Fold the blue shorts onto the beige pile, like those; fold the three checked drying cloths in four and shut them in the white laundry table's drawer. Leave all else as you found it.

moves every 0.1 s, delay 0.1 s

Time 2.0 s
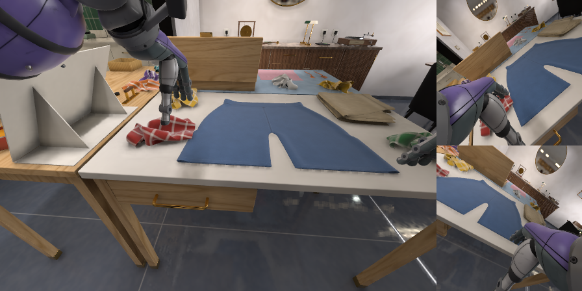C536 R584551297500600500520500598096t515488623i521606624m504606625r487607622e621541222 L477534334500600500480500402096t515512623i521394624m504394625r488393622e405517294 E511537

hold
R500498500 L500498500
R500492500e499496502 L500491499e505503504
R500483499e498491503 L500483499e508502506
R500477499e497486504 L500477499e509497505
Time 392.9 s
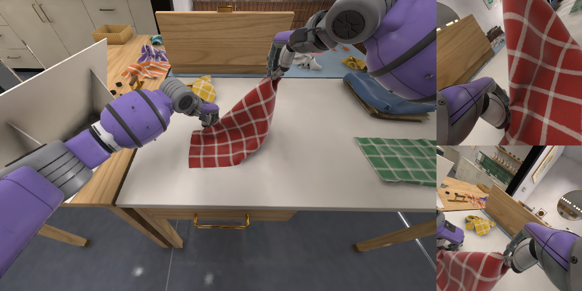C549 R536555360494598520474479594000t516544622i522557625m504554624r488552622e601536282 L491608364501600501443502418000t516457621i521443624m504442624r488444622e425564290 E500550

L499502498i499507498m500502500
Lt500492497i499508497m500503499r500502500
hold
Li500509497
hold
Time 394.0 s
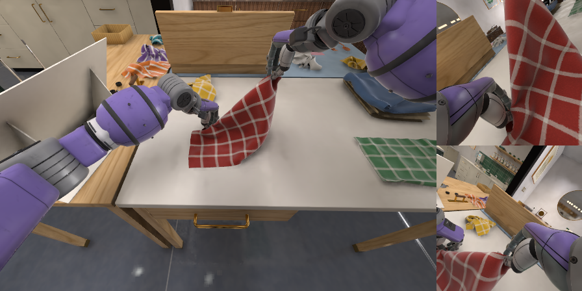C550 R535555360494598520474479594000t516544622i522557625m504554624r488552622e600536282 L491604363501600501443501418000t516457622i521443625m504444624r488447622e423561291 E500550

R498498499 L496472499501498500500
R497497498501501500500 L492471498502496499500t501491497
R497496498502502500500 L489471498502495498500
R497495498502502500500 L485473497503494498500
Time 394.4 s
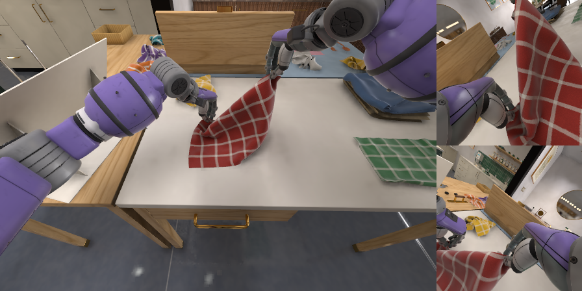C550 R534554360494598521475479595000t516544622i522557625m504554624r488552622e600536283 L489594363501600503445503416000t516457622i521443625m504444624r488447622e421558291 E500550

R497494498502502501500 L484475497503493498500m500502499r500501500
R497494497502502501500 L483476496504492498500t501491496i499509497
R497494497502503500500 L482476496504492498500
R496494497502503500500 L481476495504492498500
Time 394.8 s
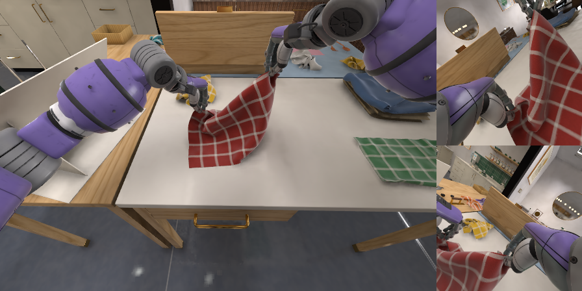C550 R533551359494597524479475595000t516544622i522557625m504554624r488552622e599536283 L482582362504599509455510411000t516457622i521443625m504444624r488447622e412556288 E500550

R496494497502503501500 L482476496504492498500
R496494497502503501500 L482476496504492498500e484491493
R496494497502502500500 L482475495504493499500e484489494
R495494496502502500500 L483476495504494499500
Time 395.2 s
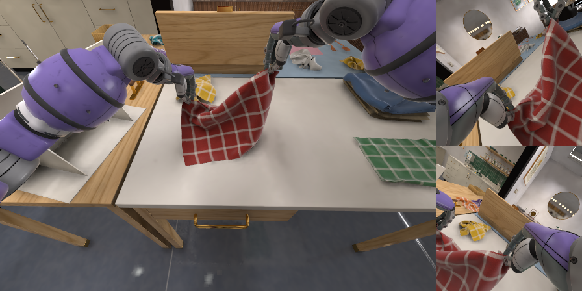C550 R532549358495596527483472595000t516544622i522557625m504554624r488552622e599535284 L475573360506599515465516408000t516457622i521444625m504445624r488447622e408553286 E500550

R495494496502502500500 L483476495504494499500
R496494497502503500500e498495502 L483476495504493499500
R496495497502503500500 L482476495504493499500
R495494496502503501500 L483477494504494499500
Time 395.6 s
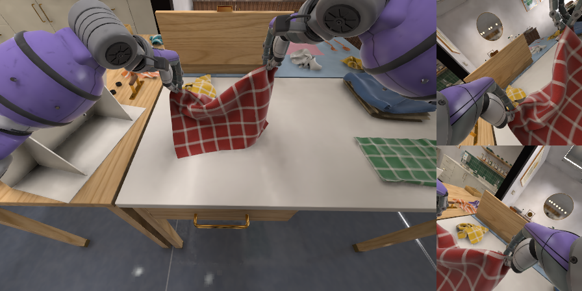C550 R530546356496595530486470594000t516544622i522557625m504554624r488552622e598534285 L468563358506597522474522406000t515457622i521444625m504445624r488448622e402550284 E500550

R494494496502503500500 L482476494504494499500
R494493495502502500500 L482476493504494499500
R494493495502502500500 L481477493504493499500
R495493496502503500500 L481478493505493500500
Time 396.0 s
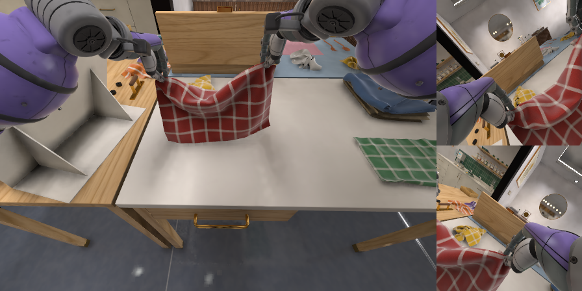C550 R528544355496594533490467594000t516544622i522557625m504554624r488552622e597533286 L461553356505596528483528406000t515457622i521444625m504445624r488448622e398547281 E500550

R494493496502503500500 L481478493505494500500
R494494496502502500500 L483480494504495500500
R495495496502502500500 L485483494503495499500
R497497497502502500500 L489488496502496500500
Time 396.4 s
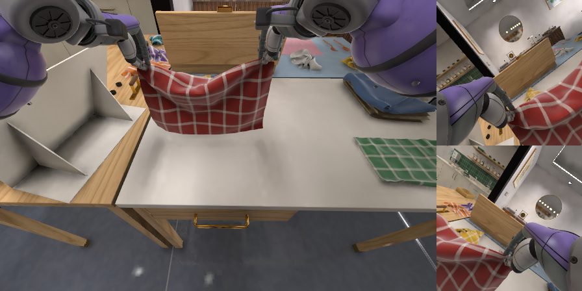C550 R525541353497593536493464593000t516544622i522557625m504554624r488552622e595532288 L453544354503594535491535407000t515457622i521444625m504445624r488448622e394543277 E500550

R498497498 L492491497502497500500
L496495499
hold
hold
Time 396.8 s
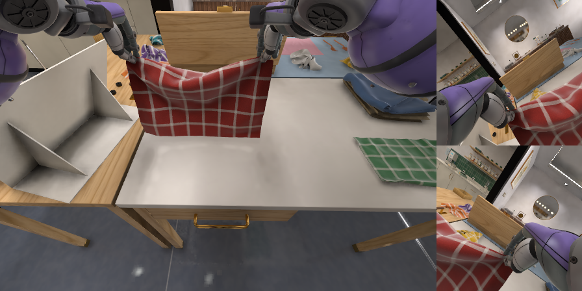C550 R524540352498593538495462592000t516544622i522557625m504554624r488552622e594532289 L449540352502593537496537407000t515457622i521444625m504445624r488447622e392542276 E500550

hold
hold
hold
hold
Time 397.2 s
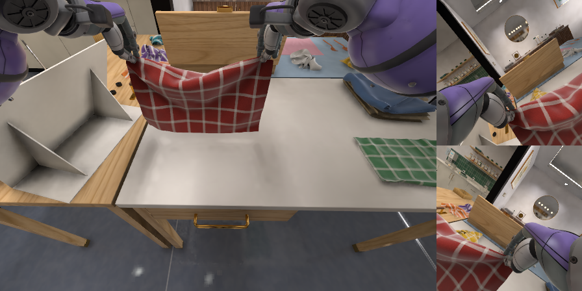C550 R524540352498593538495462593000t516544622i522557625m504554624r488552622e594532289 L449540352502593537496537407000t515457622i521444625m504445624r488448622e392542276 E500550

hold
hold
hold
hold
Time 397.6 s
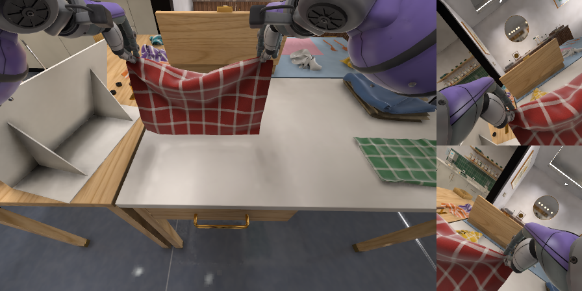C550 R524540352498593538495462593000t516544622i522557625m504554624r488552622e594532289 L449540352502593537496537407000t515457622i521444625m504445624r488448622e392542276 E500550

hold
hold
hold
hold
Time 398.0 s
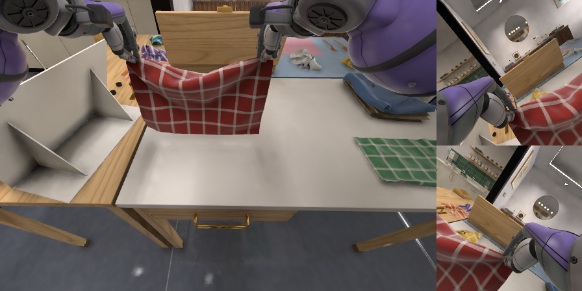C550 R524540352498593538495462593000t516544622i522557625m504554624r488552622e594532289 L449540352502593537496537407000t515457622i521444625m504445624r488448622e392542276 E500550

hold
hold
hold
hold
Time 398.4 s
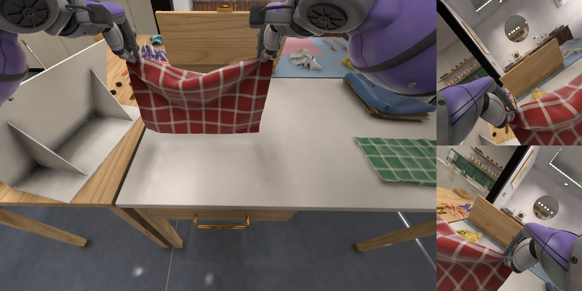C550 R524540352498593538495462593000t516544622i522557625m504554624r488552622e594532289 L449540352502593537496537407000t515457622i521444625m504445624r488448622e392542276 E500550

hold
hold
hold
hold
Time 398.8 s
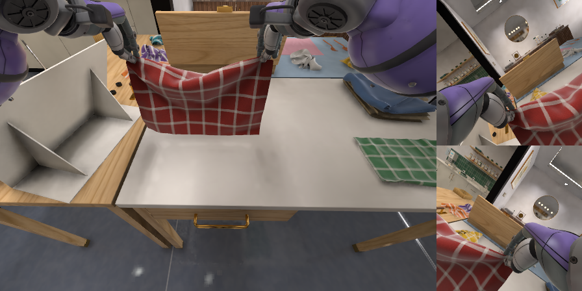C550 R524540352498593538495462593000t516544622i522557625m504554624r488552622e594532289 L449540352502593537496537407000t515457622i521444625m504445624r488448622e392542276 E500550

hold
hold
hold
hold
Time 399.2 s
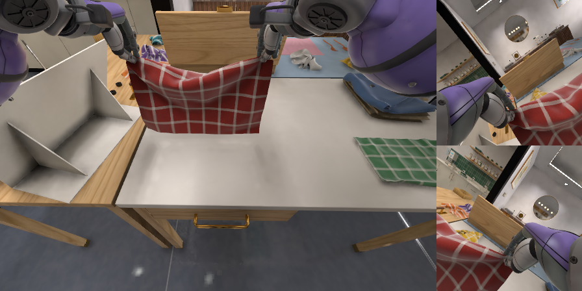C550 R524540352498593538495462593000t516544622i522557625m504554624r488552622e594532289 L449540352502593537496537407000t515457622i521444625m504445624r488448622e392542276 E500550

hold
R501501503 L499501503
R503503506 L499503506
R506505510499499500500 L498505510499501500500
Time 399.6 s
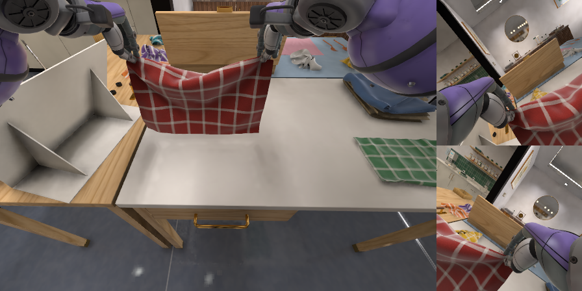C549 R525540353498593538495462592000t516544622i522557625m504554624r488552622e594532289 L449540353502593537496537407000t515457622i521444625m504445624r488448622e392542276 E500550

R509508512498499500500 L498508512498502500500
R508513510497499500500 L498513510497501500500
R507518506497500500500 L498518505497501500500
R504519496497500500500 L499519496498500501500e494502493
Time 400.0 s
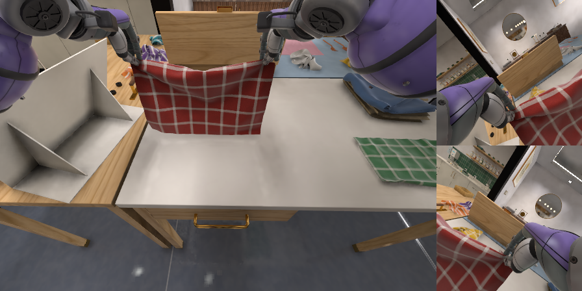C550 R527544357498594534494465594000t516544622i522557625m504554624r488552622e595534288 L448544357502594534494534406000t515457622i521444625m504445624r488448622e393543277 E500550

R501519488498500500500e508505493 L499518488498500501500e492503490
R500518483498500500500 L499517483498500500500e492505488
R500517483498500500500 L500518482498500500500e493507488
R500518483498500500500 L500518483498500500500e492504488
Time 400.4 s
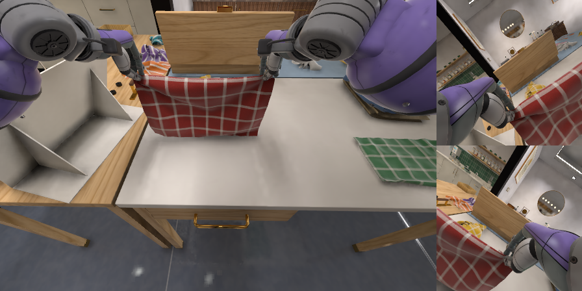C549 R528552352498595532494468595000t516544622i522557625m504554624r488552622e597536285 L448552352502595532494532405000t515457622i521444625m504445624r488448622e390545273 E500550

R500519483497500500500 L500518483497500500500
R500517482497500500500 L500517483497500500500
R500517482497500500500 L500518482497500500500
R500517482497500500500 L500518482497500500500
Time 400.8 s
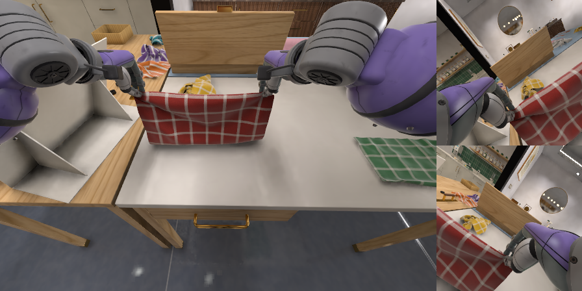C550 R528559345498596528494472596000t516544622i522557625m504554624r488552622e600539282 L448559345502596528494528404000t515457622i521444625m504445624r488448622e387547268 E500550

R500517482497500499500 L500517482497500500500
R500517482497500499500 L500516482497500500500
R500518482497500500500 L500517482497500501500
R500517482497500500500 L500517482497500501500
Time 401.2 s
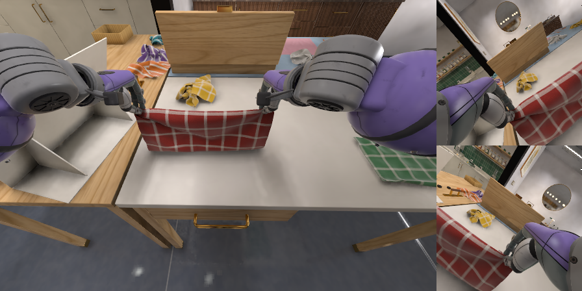C550 R528567337498597525493475597000t516544622i522557625m504554624r488552622e602542280 L448566337502597525494525403000t515457622i521444625m504445624r488448622e385548263 E500550

R500516483497500500500 L500517482496500500500
R499517482496500500500 L500517482496500500500
R499517482496500500500e503503495 L500516482496500500500
R500517482496500499500 L500516482496500500500
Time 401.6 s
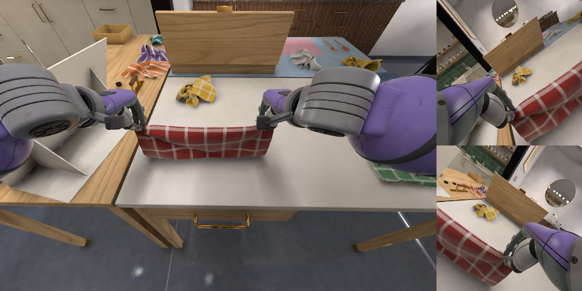C550 R528574330498598520494480598000t516544622i522557625m504554624r488552622e603545277 L448573329501598520493520402000t515457622i521444625m504445624r488448622e382549259 E500550

R500517482496500499500 L500517482496500500500
R500517482496500500500 L500518482496500500500
R500516483496500500500 L500516483496500501500
R500515484 L500515484496500501500
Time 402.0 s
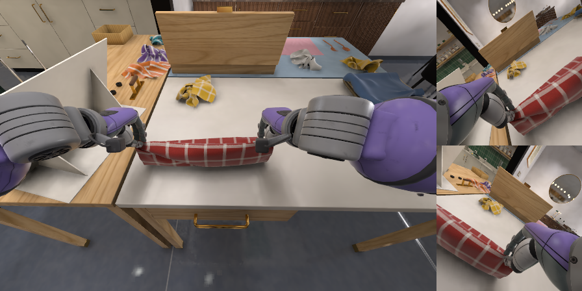C550 R528581322499599515494485599000t516544622i522557625m504554624r488552622e604548275 L448581322501599515494515401000t515457622i521444625m504445623r488448622e381549254 E500550

R500512486497500500500 L500512486497500500500
R500510489497500500500 L500509489498500500500
R500507492 L500507492
R500504496 L500504496499500500500
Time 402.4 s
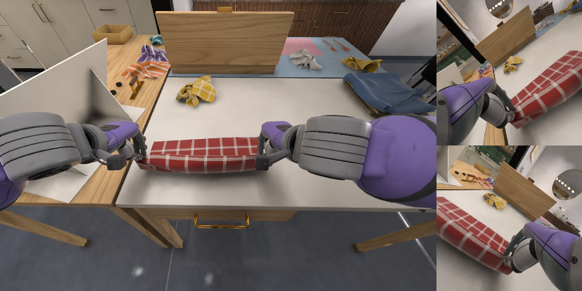C549 R528586316499599511493489599000t516544622i522557625m504554624r488552622e605550274 L448586316500599511493511401000t515457622i521444625m504445623r488448622e380549251 E500550

hold
hold
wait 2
R500500503 L500500502501500500500
R499501507502499500500 L499501505502499500500
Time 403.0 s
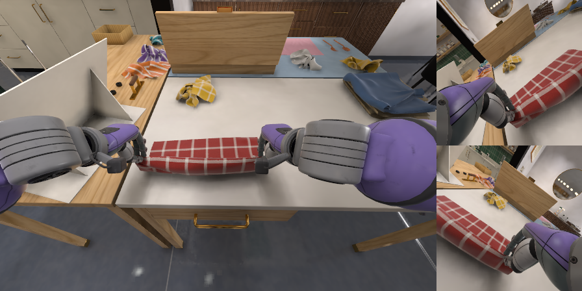C550 R528586316499599511493489599000t516544622i522557625m504554624r488552622e605551273 L448586316501599510493510401000t515457622i521444625m504445623r488448622e379549251 E500550

R499502511504499500500 L499502508504499500500
R499503513505499500500 L499503510505499500500
R499503517507499500500 L499504512506498500500
R498505519508499501500e499502500 L499505514508498499500
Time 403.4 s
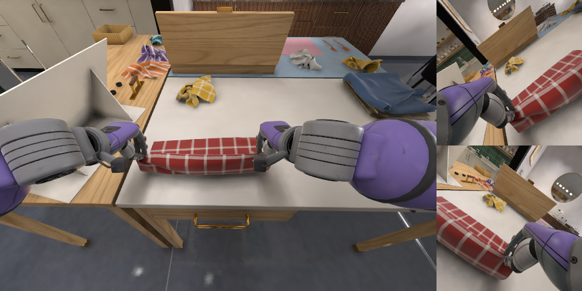C550 R528587320499599515492485599000t516544622i522557625m504554624r488552622e605551273 L448587319500599515495515401000t515457622i521444625m504445623r488448622e380550251 E500550

R498506520508500501500 L499506515509498499500
R498506520508500501500 L498506515509498500500e503505501
R498507520509500501500 L498506516509498500500
R498508520509500501500 L498508517509498500500
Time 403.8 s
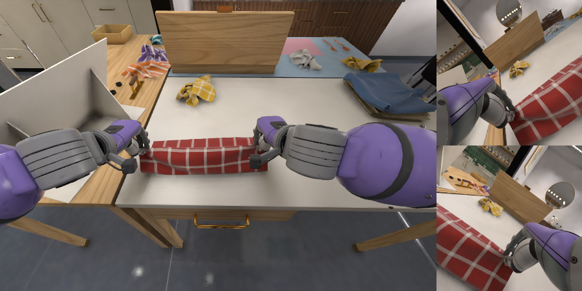C549 R527589330498596527492472596000t516544622i522557625m504554624r488552622e604554273 L447589326500596528498528404000t515457622i521444625m504445623r488448622e381553251 E500550

R498508519510500501500 L499509516509498500500
R499509519510500501500 L499510516509498500500
R499510519510500501500 L498510516510498500500
R498510518509500501500 L498510516510498500500
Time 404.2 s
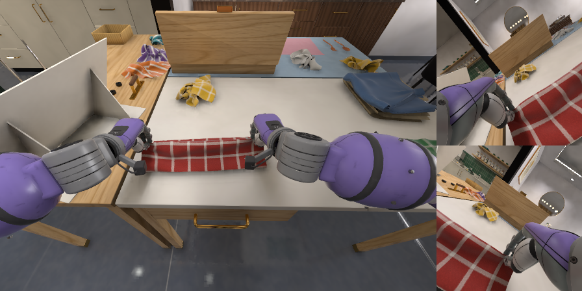C550 R526592337497592539492461592000t516544622i522557625m504554624r488552622e602557273 L446592332499592538501538408000t515457622i521444625m504445623r488448622e382557251 E500550

R498510516509500501500 L498510515509498500500
R499509514508500501500 L499509513507499500500
R500507510506500500500 L499507510506499500500
R499504507504500500500 L500505506504499500500
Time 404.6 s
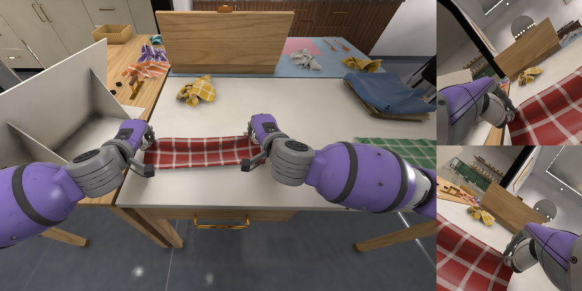C550 R526596345496587550493450586000t516544622i522557625m504554624r488552622e600561272 L446596339498587549502549413000t515457622i521444625m504445624r488448622e385562250 E500550

R499503504 L500502503503500500500
R500501501
L499500500
hold
